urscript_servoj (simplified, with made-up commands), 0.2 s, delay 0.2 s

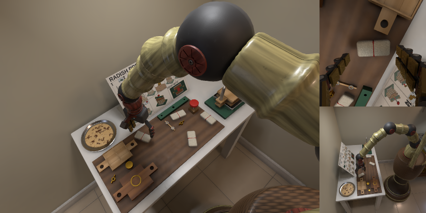R joints -47 37 30 74 0 38 73, 483 479 75, 0 0 -100, 45 89 0, 97. Torso joints 255. Camera 47 335 801, 62 6 -78, -1 -100 -8
servoj([-0.8131, 0.6530, 0.5216, 1.2855, -0.0016, 0.6701, 1.2796])
rq_move(67)
set_torso([0.255])

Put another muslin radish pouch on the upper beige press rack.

servoj([-0.8144, 0.6661, 0.5269, 1.2802, 0.0027, 0.6546, 1.2783])
